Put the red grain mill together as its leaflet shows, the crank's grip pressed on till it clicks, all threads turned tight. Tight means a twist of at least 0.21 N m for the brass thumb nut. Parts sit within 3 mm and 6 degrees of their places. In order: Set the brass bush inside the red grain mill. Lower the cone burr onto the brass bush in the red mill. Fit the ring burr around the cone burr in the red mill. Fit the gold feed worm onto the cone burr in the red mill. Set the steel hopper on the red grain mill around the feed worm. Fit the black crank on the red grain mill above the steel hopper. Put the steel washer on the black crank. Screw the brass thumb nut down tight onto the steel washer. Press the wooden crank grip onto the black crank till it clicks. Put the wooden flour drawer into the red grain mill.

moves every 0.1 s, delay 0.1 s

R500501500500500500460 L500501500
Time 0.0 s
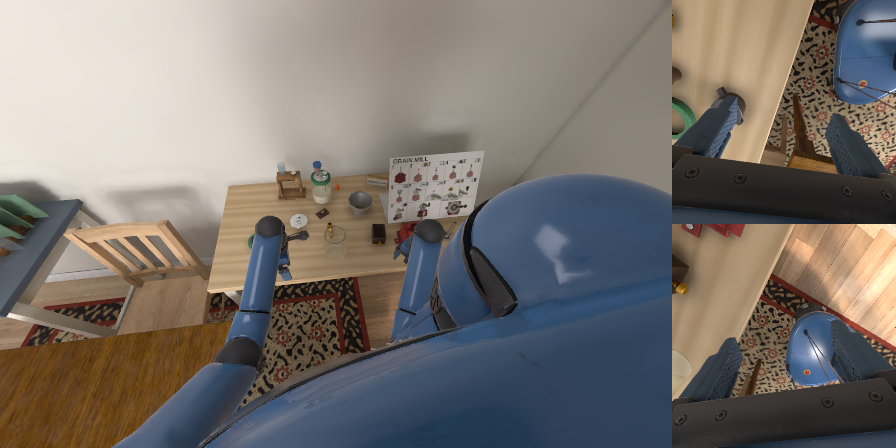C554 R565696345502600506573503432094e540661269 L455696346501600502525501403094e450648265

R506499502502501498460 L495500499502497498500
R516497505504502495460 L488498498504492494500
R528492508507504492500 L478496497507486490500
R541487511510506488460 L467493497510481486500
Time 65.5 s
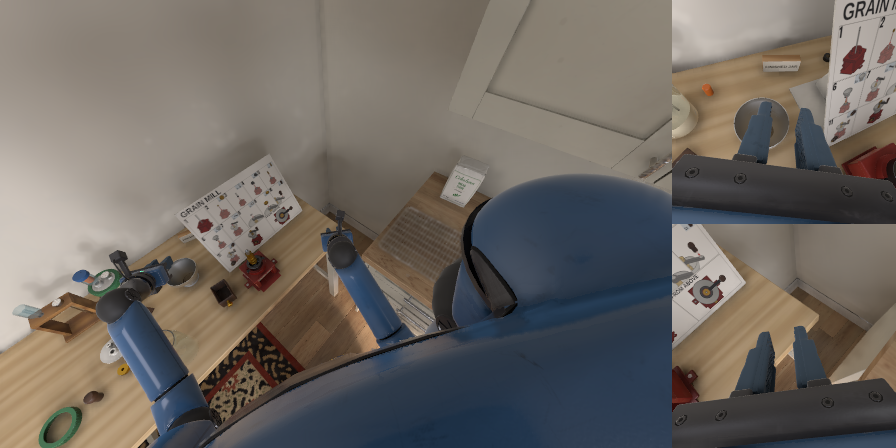C555 R495679368487564575598500517023e544659254 L359673334471561574594502534028e426657229

L462518495498493497500
L476514497498495498500
L488508498
hold
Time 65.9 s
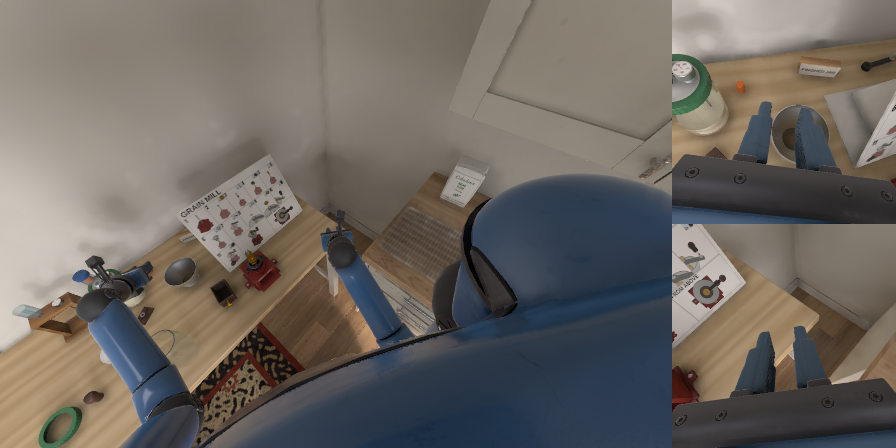C555 R496679368487564575598500517023e544659254 L342679332466564569589500545028e418653234

hold
hold
hold
hold
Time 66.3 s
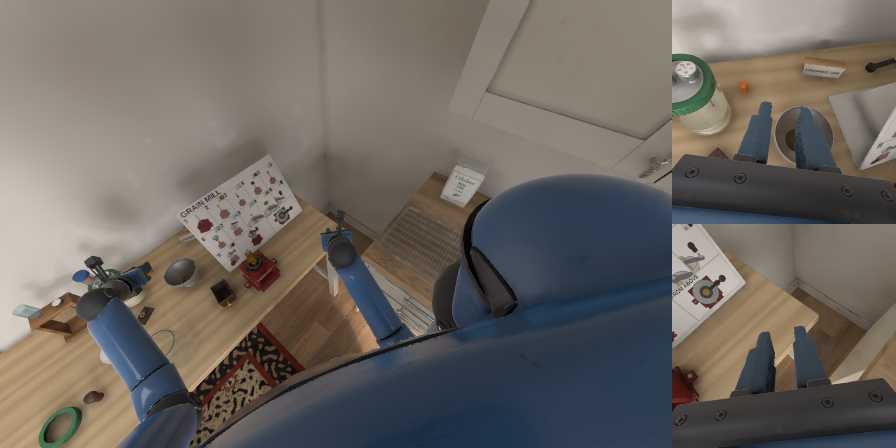C555 R496679368487564575599500517023e544659254 L341680333465564568589500545028e417653234

hold
L500502499
hold
L499502498
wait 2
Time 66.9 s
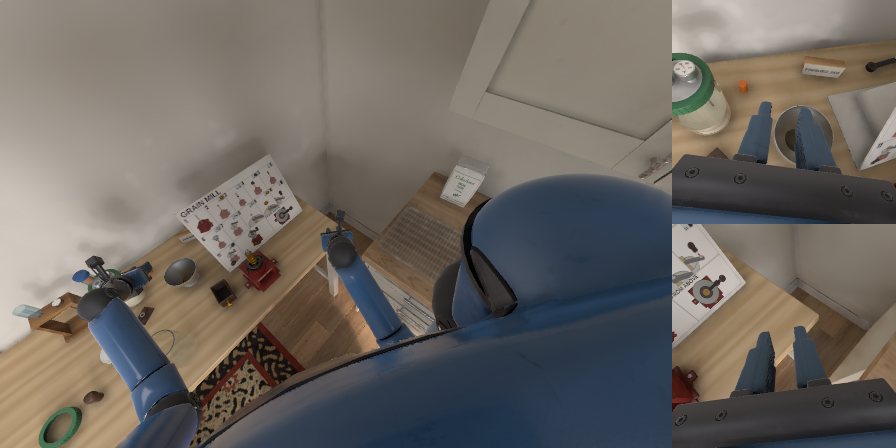C555 R495679368487564575599500517023e544659254 L341680333465564568589500545028e418653234

L499511498500498500500
L499521499500497500500
L499528499500497500500
L498531499500496500500
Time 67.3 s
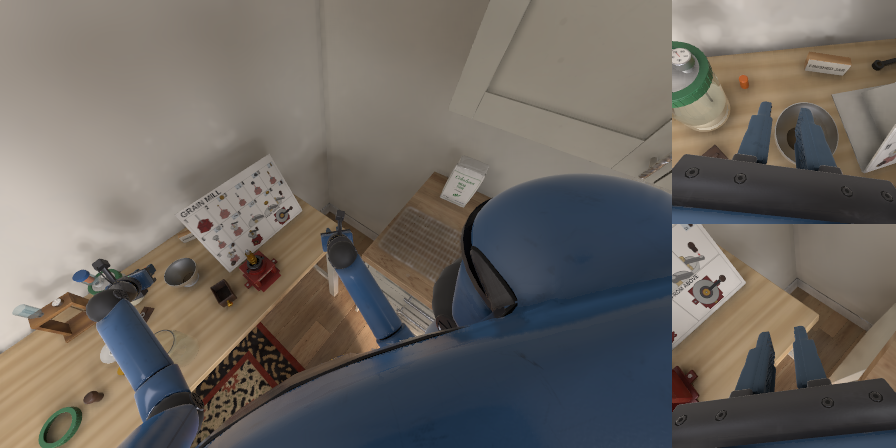C555 R496679368487564575599500517023e544659254 L341686333463564567588500548028e418653234

L498533498500495500500
L498532499500496500500
L498529500500497500500
L497525502500497500500
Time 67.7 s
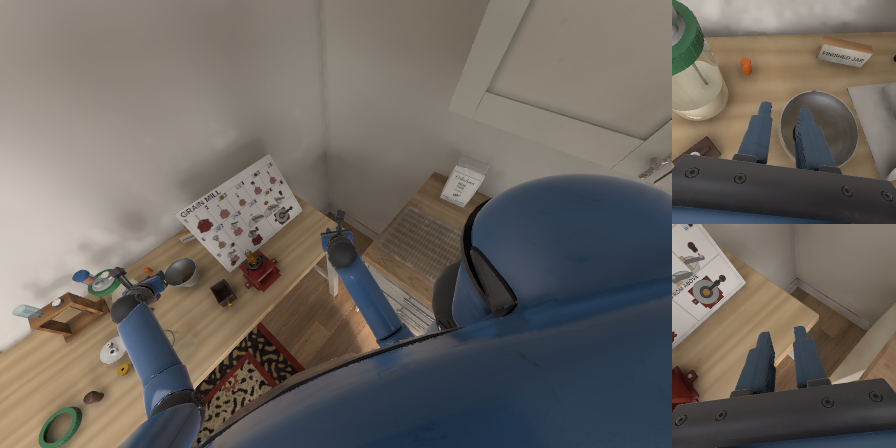C555 R496679368487564575599500517023e544659254 L341699333459564565585500553028e419654235

L495523504
L494520506
L494515505
L496512503
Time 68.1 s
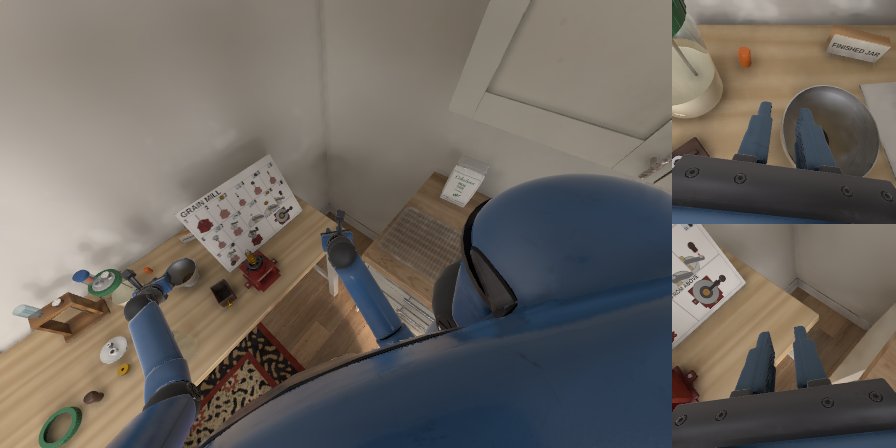C555 R496679368487564575599500517023e544659254 L339709336457564564583500555028e416651239

hold
hold
L499501498
L498502498500500499472
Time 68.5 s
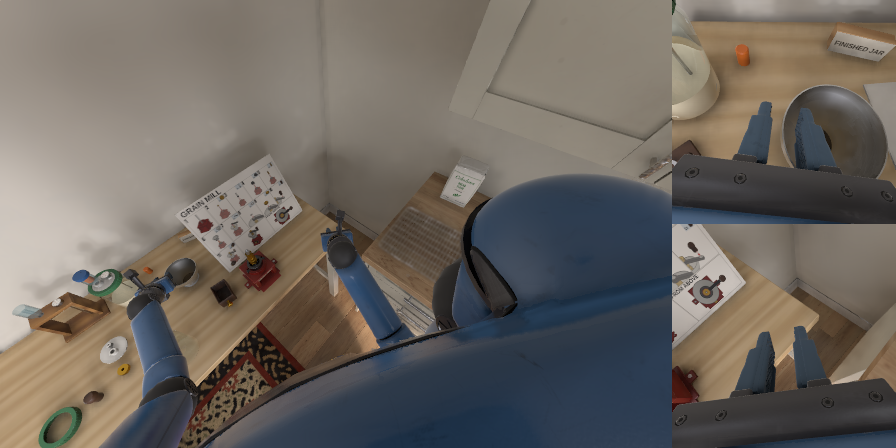C555 R496679368487564575599500517023e544659254 L338710337458564564583500555028e414650241

L498501498
hold
hold
hold
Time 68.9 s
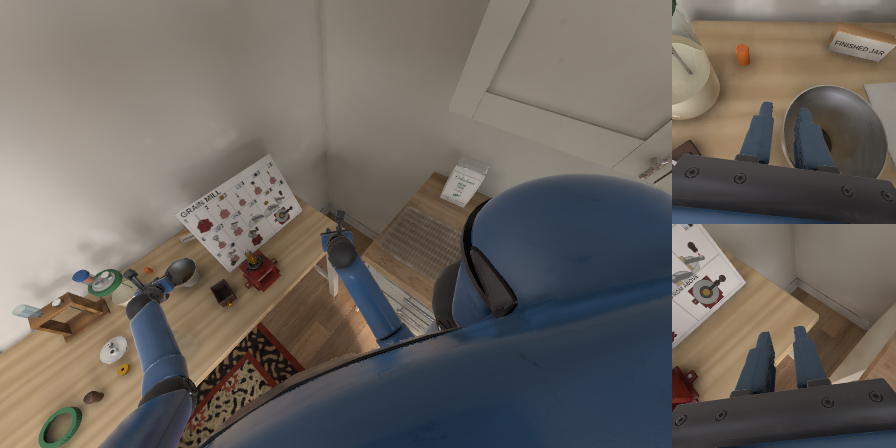C555 R496679368487564575599500517023e544659254 L338710337458565564583500555018e414650241

hold
hold
L499502498
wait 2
R505494504500502500500 L499491498
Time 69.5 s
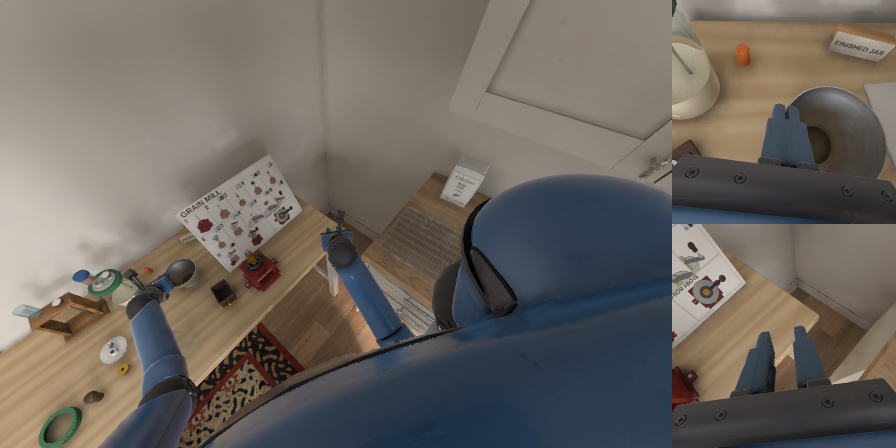C555 R496679368487564575599500517023e544659254 L338710337458565564583500555002e414650241

R513486511500505500500 L500478498500501501500
R522477518500508500500 L504465498500502501500
R529470524500510500500 L511458496500504501500
R533467527501511500500 L520453497500506501500
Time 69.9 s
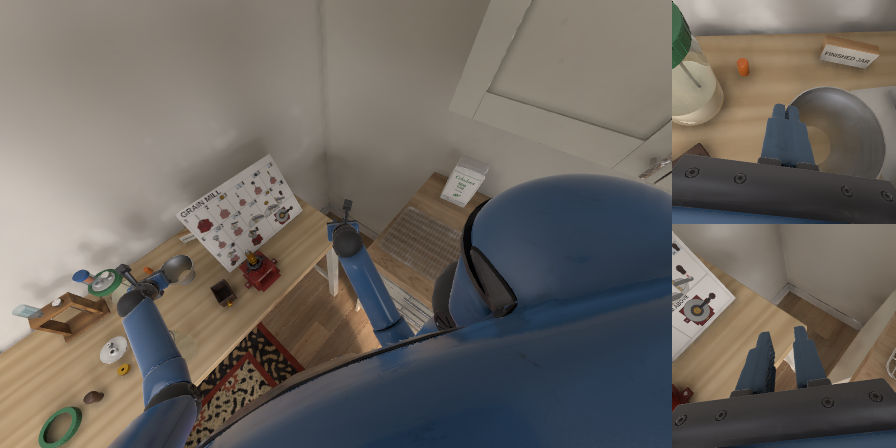C555 R503672375493564576600500508023e541660257 L340699336459565564585501553002e417652238

R534465528501511499500 L528453500500508500500
R534465528500511499500 L535455504501509499500
R534465529500511500500 L540457507502510499500
R534464529500511500500 L544461510502511498500
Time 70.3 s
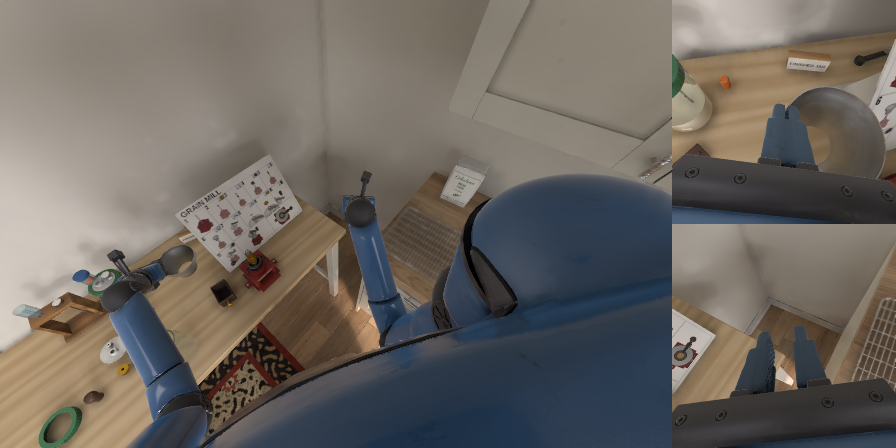C555 R519656388506564576600500492023e534660271 L354679338467565569590501543002e422655234

R534464528500511499500 L546464512502512497500
R534464527501510499500 L549467514502513497500
R534465527501509500500 L551469514502514497500
R533466525500509500500 L553472514502515497500
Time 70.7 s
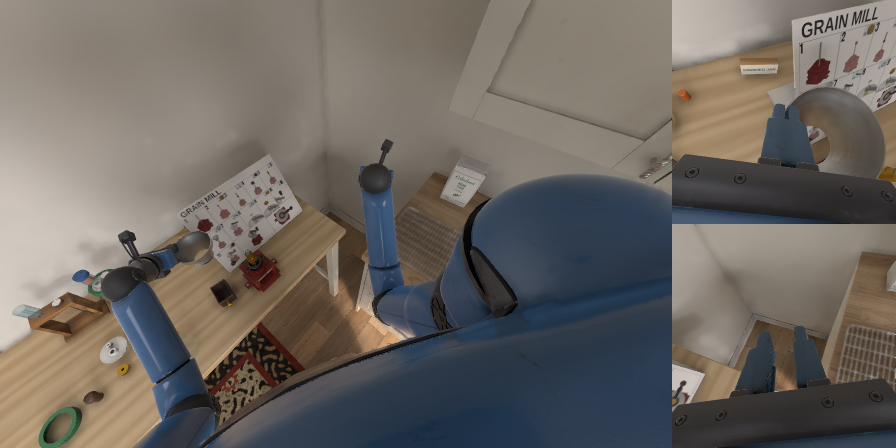C555 R534641401518564575597500477023e532656291 L374663343481564575597498526002e426655234

R531467522500508500500 L555475514502516497500
R523475517500506500500 L555480513501517498500
R515483511500505499500 L553485512501517499500
R506491504 L541497508500514501500
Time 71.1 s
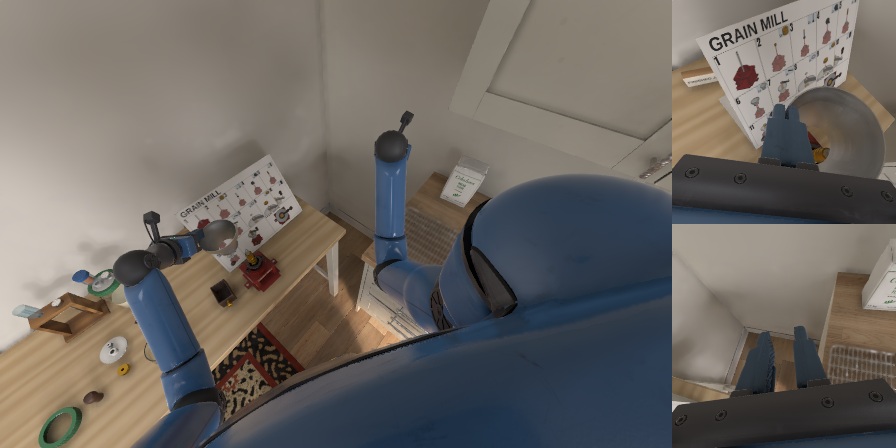C555 R546628411525564572594500467023e533648308 L398653350501563578600495503002e428655237

L527510504499511504500
L512524501499507503500
L503533499499503502500
L499538498
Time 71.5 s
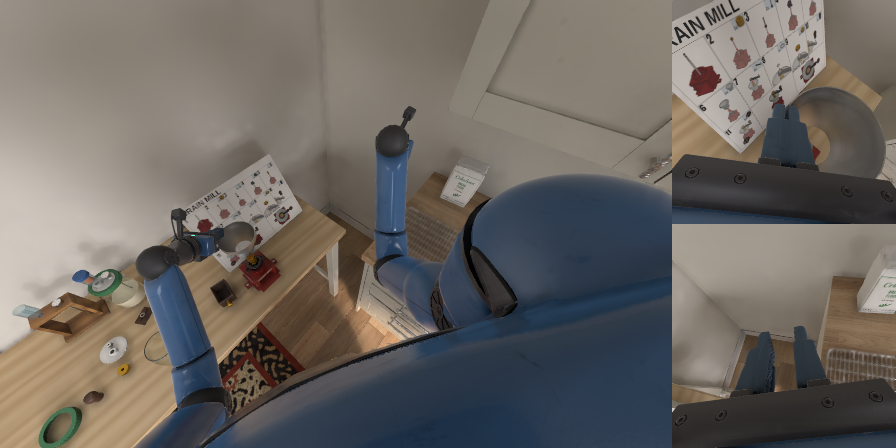C555 R548627412527564572594500465023e533647311 L408659352509565576599499489002e431655238

L499538498
L499535498
L499532498
L499526498
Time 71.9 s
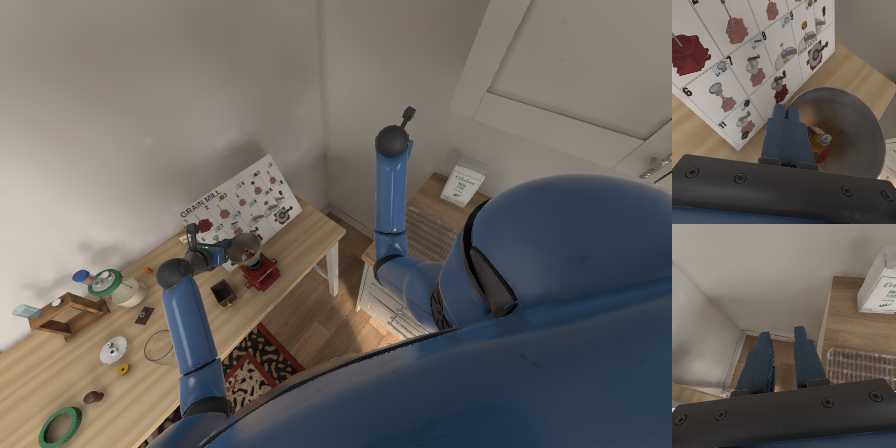C555 R548627412527564572594500465023e533647311 L408675353509565576599500488002e433657233

L499519497
L499510497
hold
hold
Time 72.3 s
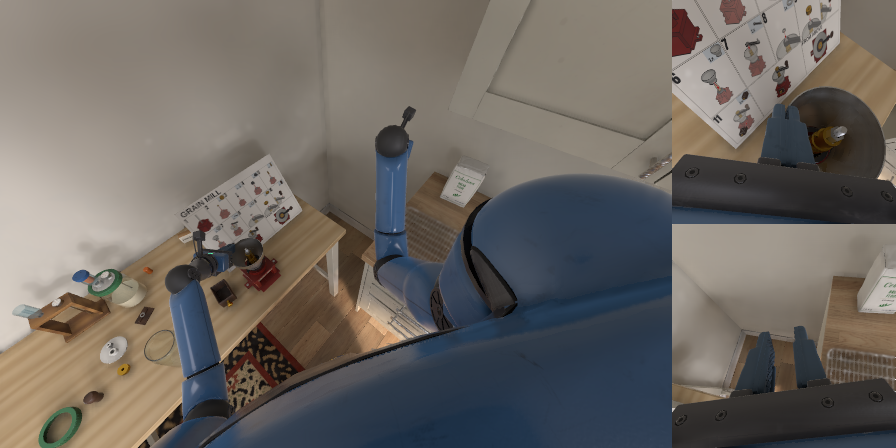C555 R548627412527564572594500465023e533647311 L408682352509565576599500488002e434657232

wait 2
R500499498 L499499498
R500498497
L499499498
hold
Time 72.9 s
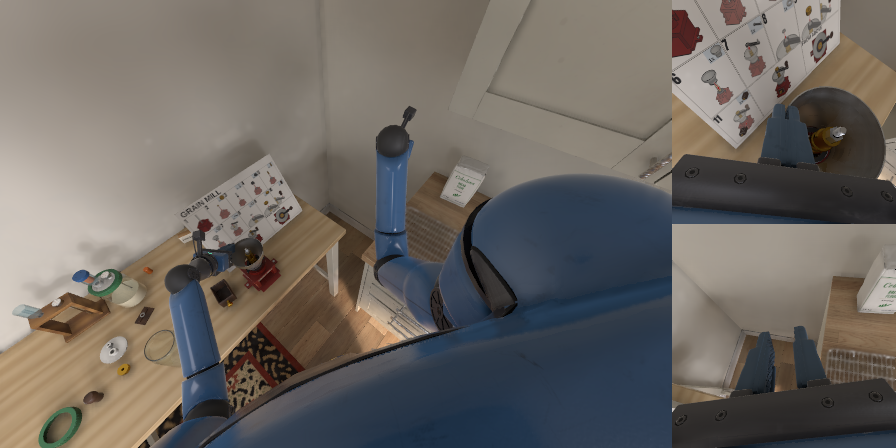C555 R548627412527564572594500465023e533647311 L408682352509565575599500488002e434657232

hold
hold
L498503498501500497500
L497505498502500495500
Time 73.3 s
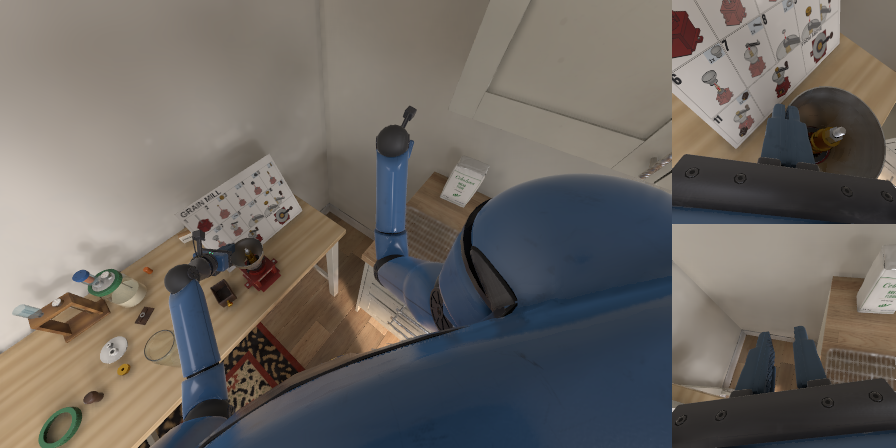C555 R548627412527564572594500465023e533647311 L408682352509565576599500488002e434657232

hold
hold
hold
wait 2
L500501497
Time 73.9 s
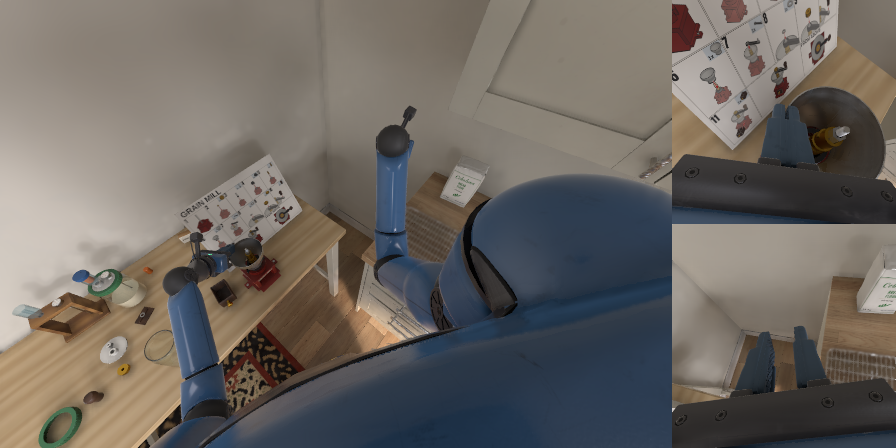C555 R548627412527564572594500465023e533647311 L408683352511563577599496488002e433657232

L500502497
hold
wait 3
L498501499
L498503499
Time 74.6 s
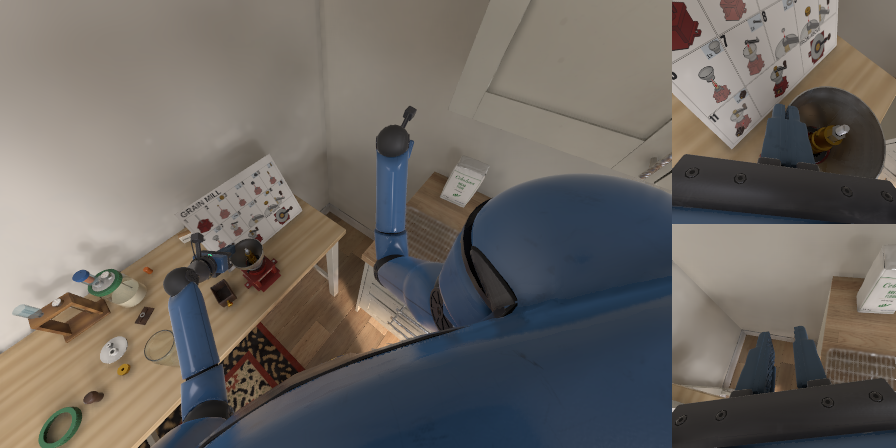C555 R548627412527564572594500465023e533647311 L408683352511563577599496488002e433657231

L498504498
L499505498
L499505498
hold
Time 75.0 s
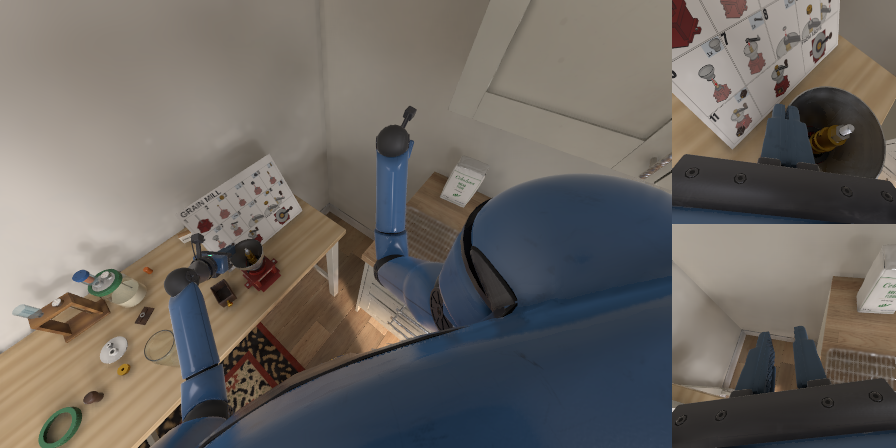C555 R548627412527564572594500465023e533647311 L408684352511563577599496488002e433657231

L499502498
hold
hold
hold
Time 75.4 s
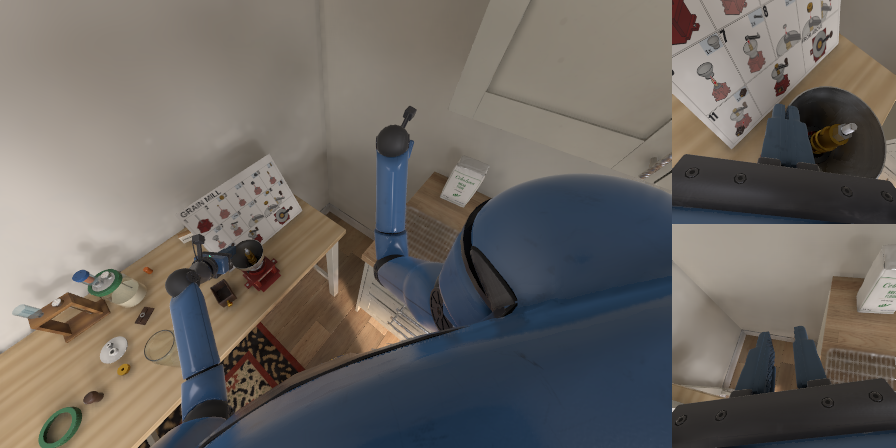C555 R548627412527564572594500465023e533647311 L408685352511563577599496488002e433657231

hold
hold
L498500498
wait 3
L500502498500500501500
L500504498500500503500
L500505498
L500506498499500502516
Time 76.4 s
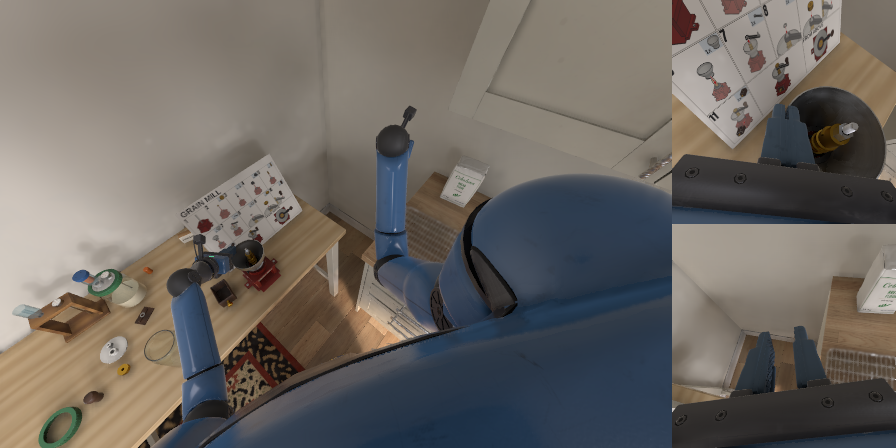C555 R548627412527564572594500465023e533647311 L408686352510564576599498488002e434657231

hold
hold
hold
hold
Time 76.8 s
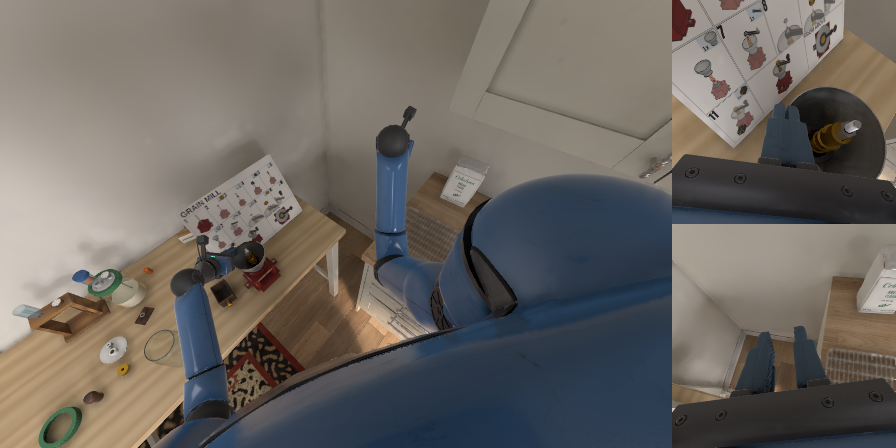C555 R548627412527564572594500465023e533647311 L408688352509565576599500488002e434657231

hold
L499500497
L498494490
L497487482
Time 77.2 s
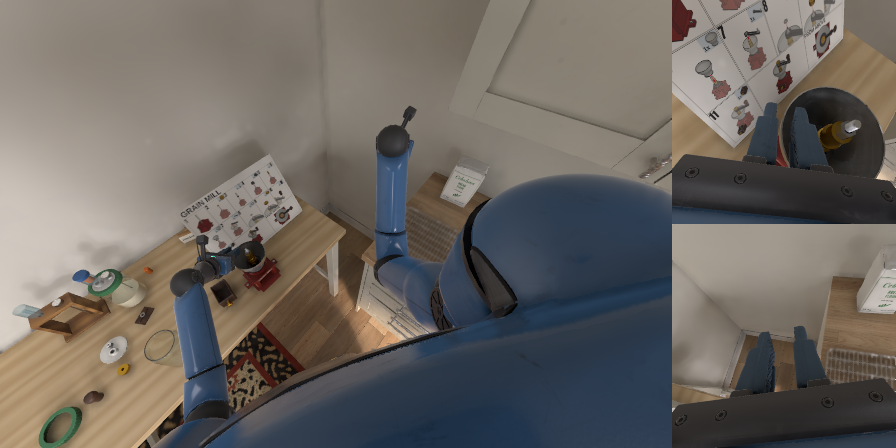C555 R548627412527564572594500465023e533647311 L408687352509565576599500488018e434657231

L496484477499502499500
L497481479499505499500
L497477494500508499500
L497474512502511500516
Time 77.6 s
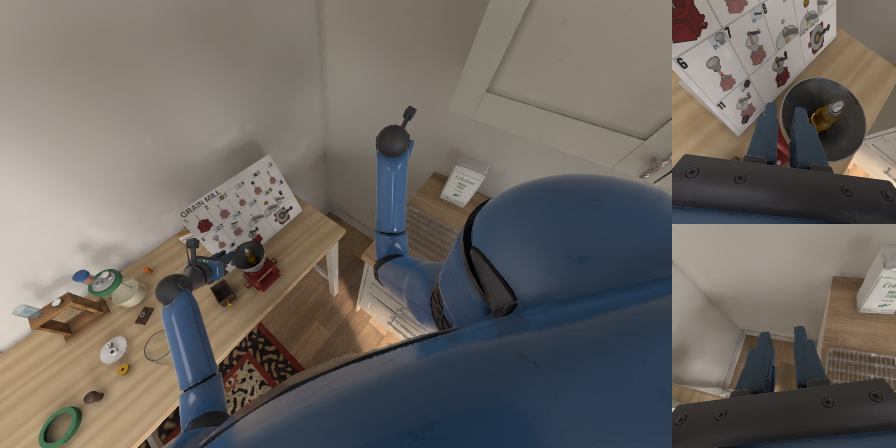C555 R548627412527564572594500465023e533647311 L407680345512565575599499485018e435658227

L497471528503512500500
L497470537504512499500
L498469541505511499500
L498469540506510499500
